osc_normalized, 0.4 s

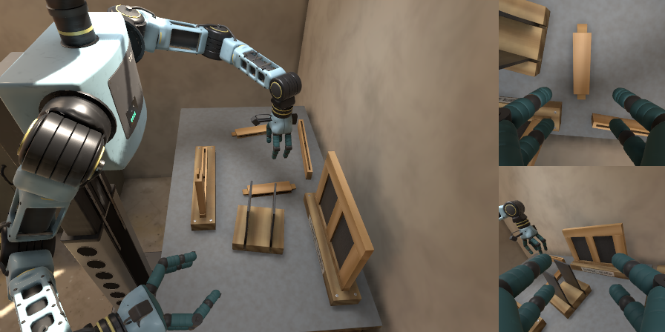R 268 -371 357, 80 58 -15, 52 -80 -30, 59, tips 19 -38 131, 19 38 131, -19 38 131, -19 -38 131. L 491 118 223, -1 0 -100, -9 100 0, 60, tips 19 38 131, 19 -38 131, -19 -38 131, -19 38 131. Base. Camera 324 -608 880, 8 70 -71, 100 -8 3

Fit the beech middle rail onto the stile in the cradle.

[0.000, 0.000, 0.000, 0.000, 0.000, 0.000, -0.06, 0.000, 0.000, 0.000, 0.000, 0.000, 0.000, 0.000, 0.000, 0.000, 0.000, 0.000, 0.000, 0.004, 0.001, -0.467, 0.000, 0.000, 0.000, -0.06, 0.000, 0.000, 0.000, 0.000, 0.000, 0.000, 0.000, 0.000, 0.000, 0.000, 0.000, 0.000, 0.000, 0.000, 0.000]
